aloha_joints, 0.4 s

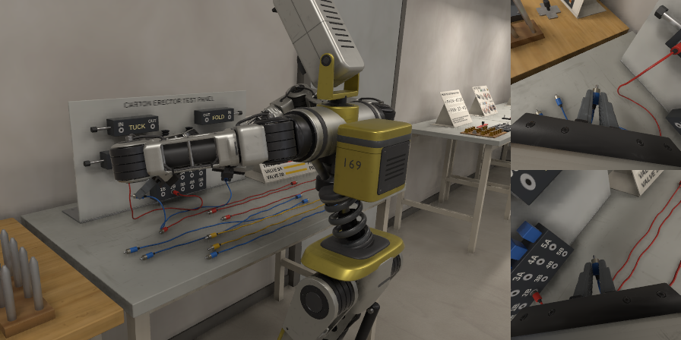R joints 99 7 -120 92 58 -85 138, 530 -75 97, 59 -39 -70, -66 -74 -14, 13. L joints 77 54 -87 121 -143 103 -73, 473 300 138, 50 50 -71, 70 -72 -1, 12. Torso joints 442. Base. Camera -539 887 526, 67 -69 -27, -72 -70 2
[1.341, 0.947, -1.521, 2.105, -2.500, 1.792, -1.281, 0.11, 1.723, 0.114, -2.099, 1.601, 1.015, -1.483, 2.410, 0.12, 0.442, 0.000, 0.000, 0.000]

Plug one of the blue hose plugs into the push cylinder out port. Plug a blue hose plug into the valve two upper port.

[1.407, 0.874, -1.504, 2.091, -2.478, 1.651, -1.495, 0.00, 1.744, 0.068, -2.076, 1.623, 0.920, -1.328, 2.294, 0.00, 0.442, 0.000, 0.000, 0.000]
